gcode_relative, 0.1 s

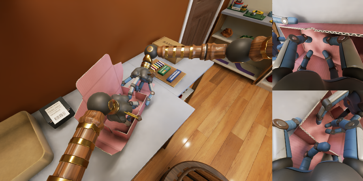R 685 -73 43, -24 78 -58, 96 29 0, 167, tips 0 -82 180, 72 0 179, -4 105 180, 26 0 113. L 660 12 34, 14 -48 -87, -85 40 -35, 58, tips 0 38 178, 39 0 179, 0 -39 179, -40 0 179. Base. Camera 379 229 623, 44 -46 -77, -73 -68 -1

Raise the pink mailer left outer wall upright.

T1 G91 G1 X-0.6 Y-0.2 Z3.0 A1.0 B0.3 C-0.1 S171.5
T1 M100 (thumb) 0.0 -4.5 -1.0
T2 G91 G1 X0.0 Y0.0 Z0.0 A0.0 B0.0 C0.0 S73.0
